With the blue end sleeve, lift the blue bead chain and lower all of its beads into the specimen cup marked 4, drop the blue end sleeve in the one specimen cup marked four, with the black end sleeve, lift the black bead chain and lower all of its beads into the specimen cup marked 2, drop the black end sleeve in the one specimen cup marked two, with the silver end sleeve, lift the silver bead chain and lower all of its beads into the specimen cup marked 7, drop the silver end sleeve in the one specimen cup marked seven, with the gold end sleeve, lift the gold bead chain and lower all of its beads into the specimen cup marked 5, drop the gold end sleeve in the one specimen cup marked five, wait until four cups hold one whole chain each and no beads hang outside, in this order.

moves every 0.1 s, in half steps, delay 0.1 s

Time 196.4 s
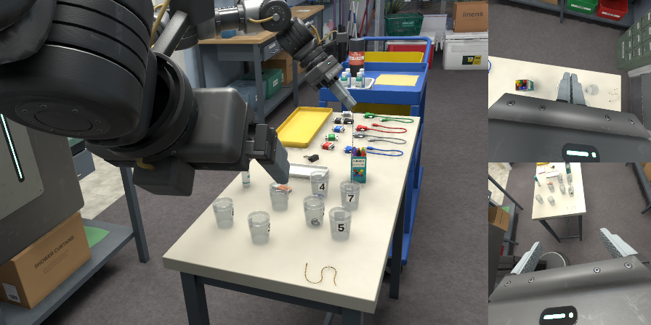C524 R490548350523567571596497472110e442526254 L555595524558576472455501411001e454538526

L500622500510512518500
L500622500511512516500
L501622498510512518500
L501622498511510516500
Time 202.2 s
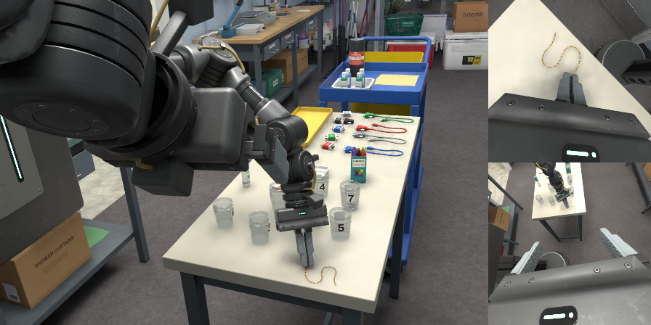C524 R490548350522567571596497472110e442526255 L520663463507589455401500485002e473559515

hold
hold
hold
L497486501
L497466501
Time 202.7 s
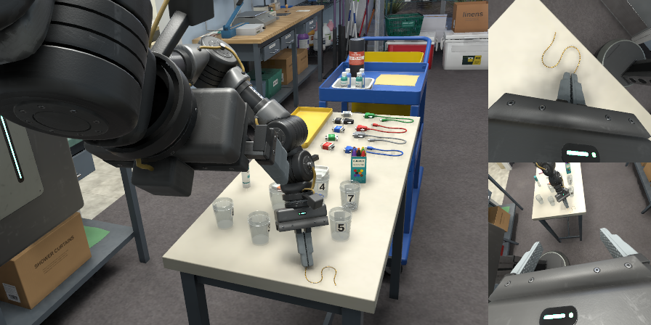C524 R490548350523567571596497472110e442526255 L520663463507589455401500485001e473559515

L503430499498492499500
L501404498497482501500
L500382500496470500500
L498376499494462498500
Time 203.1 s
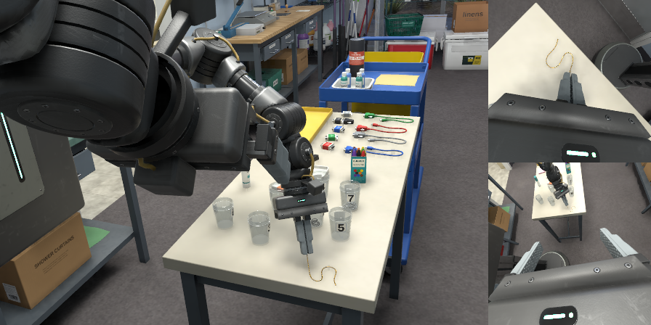C524 R490548350522567571596497472110e442526255 L520653463509589455402500480001e469553519

L500374500492458497500
L500378500492458497500
L502390501492462497500
L500408500495468497500
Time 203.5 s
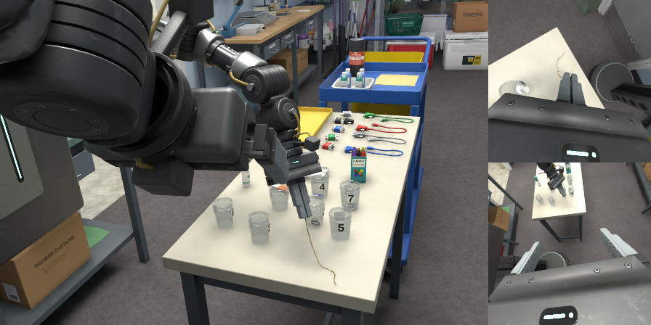C524 R490548350522567571596497472110e442526255 L520629463522587456411500455001e457541525

L501432498497476498500e466484512
L501450498498482499500
L503456499498484499500
L502452501498482499500
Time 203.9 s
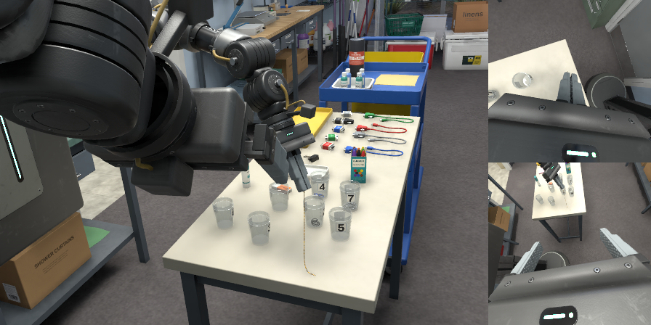C524 R490548350522567571596497472110e442526255 L520615463531585458420500440001e450536527

L503430502497474498500
L504406505496466495500
L510394514496460495500
L518398523496458495500
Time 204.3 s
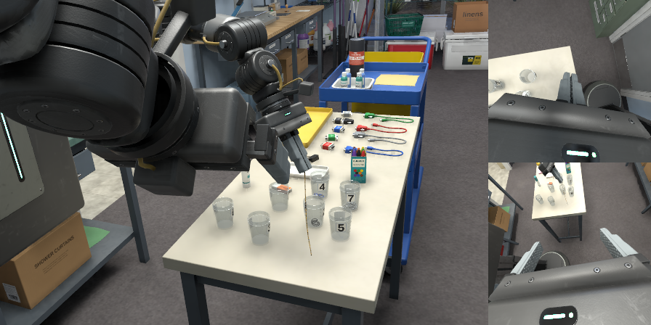C524 R490548350522567571596497472110e442526255 L520602464539584462431500428001e446534528

L531426536496464495500
L542456546496472495500
L554484558498478496500
L560496566498480496500
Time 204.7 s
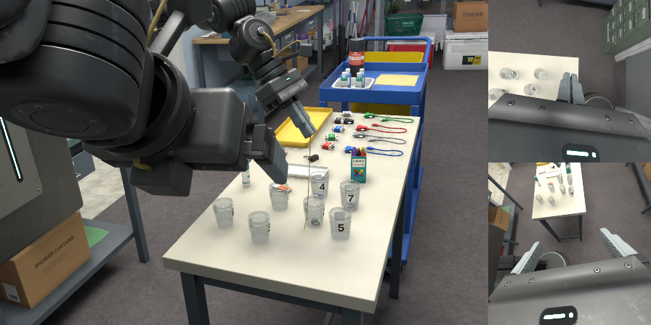C524 R490548350523567571596497472110e442526254 L525587470550582471450500414001e443532529

L560500569499480494500
L555500566499480494500
L549498557500482496500
L541500547500486496500
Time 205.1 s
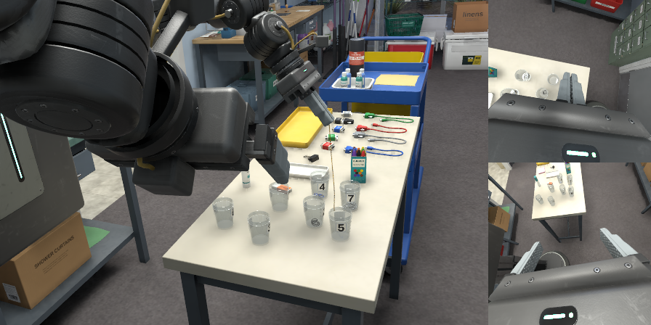C524 R490548350523567571596497472110e442526254 L536586482555580476461499408001e444532529

L531500534499490497500
L520500524499494497500e506510499
L510498514
L504498505501498498500
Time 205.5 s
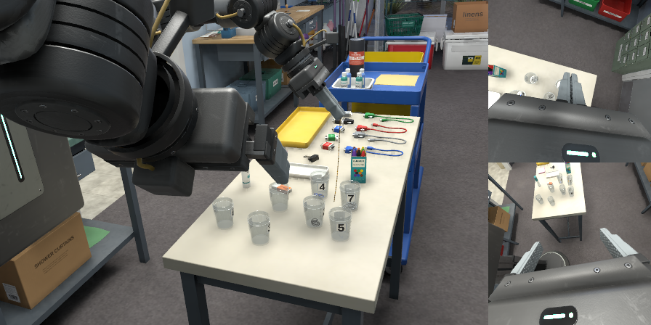C524 R490548350523567571596497472110e442526255 L543587490558579480468500405001e446533528

hold
hold
hold
hold
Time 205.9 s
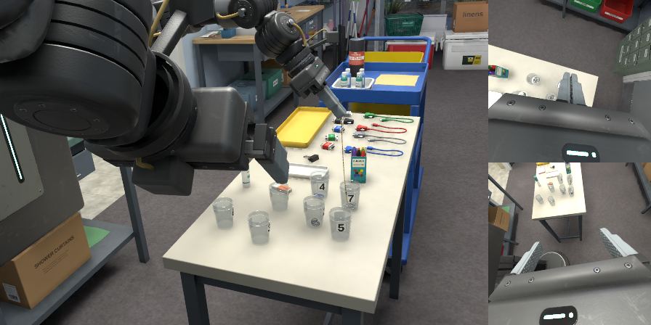C524 R490548350523567571596497472110e442526255 L543586490559578481469500405001e446534528

hold
hold
hold
hold
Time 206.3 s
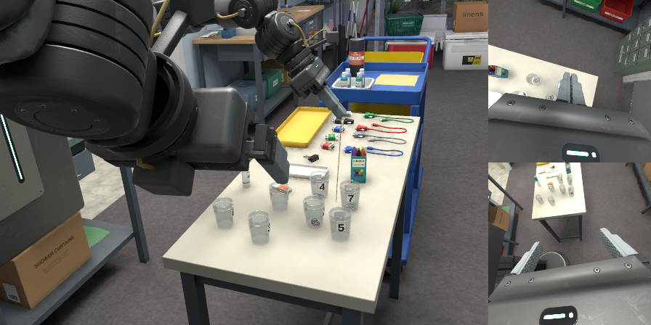C524 R490548350522567571596497472110e442526255 L543586490559578481469500405001e446534528

hold
hold
hold
hold
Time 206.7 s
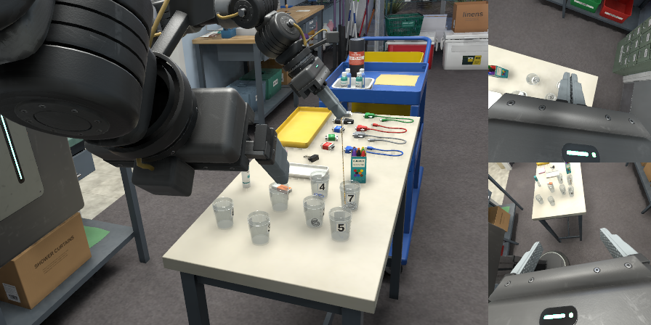C524 R490548350522567571596497472110e442526255 L543586490559578481469500405001e446534528

hold
hold
hold
hold
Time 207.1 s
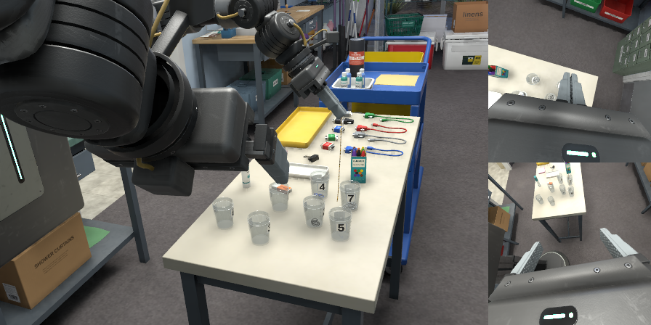C524 R490548350522567571596497472110e442526255 L543586490559578481469500405001e446534528

hold
hold
hold
hold
